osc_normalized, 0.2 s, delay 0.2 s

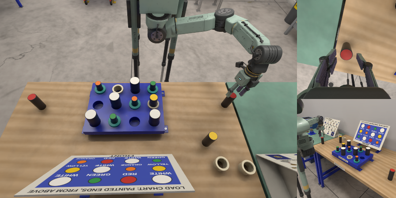R 621 380 124, 0 0 -100, 27 -96 0, 58. Base. Camera 1078 -81 770, -54 3 -84, 2 100 3

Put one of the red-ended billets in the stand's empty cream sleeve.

[-0.002, 0.003, -0.069, 0.000, 0.000, 0.000, 0.07, 0.000, 0.000, 0.000]
